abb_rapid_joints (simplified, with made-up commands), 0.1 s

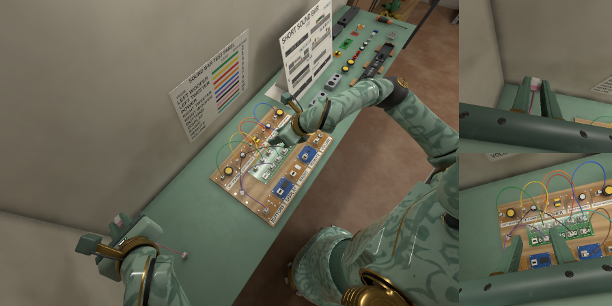R joints 122 5 -77 85 117 -118 109, 566 53 290, 48 9 -87, 17 -98 0, 44. L joints 102 72 -41 88 95 -96 -134, 608 541 400, 83 15 -53, 17 -99 0, 17. Torso joints 196. Base. Camera 357 392 869, 40 -28 -87, -66 -75 -6
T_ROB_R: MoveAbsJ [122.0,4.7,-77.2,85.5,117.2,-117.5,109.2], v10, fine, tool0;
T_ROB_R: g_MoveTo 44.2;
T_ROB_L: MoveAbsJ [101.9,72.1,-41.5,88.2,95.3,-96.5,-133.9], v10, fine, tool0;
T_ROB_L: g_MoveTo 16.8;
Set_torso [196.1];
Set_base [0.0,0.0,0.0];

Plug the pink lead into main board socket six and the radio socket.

T_ROB_R: MoveAbsJ [121.9,4.7,-77.2,85.6,117.2,-117.5,109.2], v10, fine, tool0;
T_ROB_L: MoveAbsJ [108.2,67.9,-41.4,85.5,97.2,-104.8,-131.2], v300, fine, tool0;
T_ROB_L: g_MoveTo 0.2;
